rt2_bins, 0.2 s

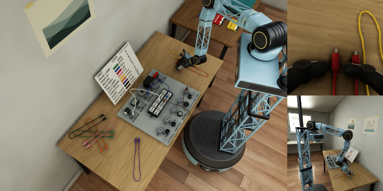R 511 -332 11, 57 -33 -75, -29 -94 19, 23, tips 0 -24 158, 30 124 156, 0 22 160, -30 125 157. Base. Camera 468 1057 1657, 13 -51 -85, -97 -26 0

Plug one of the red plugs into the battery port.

0 128 128 128 128 128 128 228 128 132 128 128 128 128 128 124 128 128 128 128 128 128 128
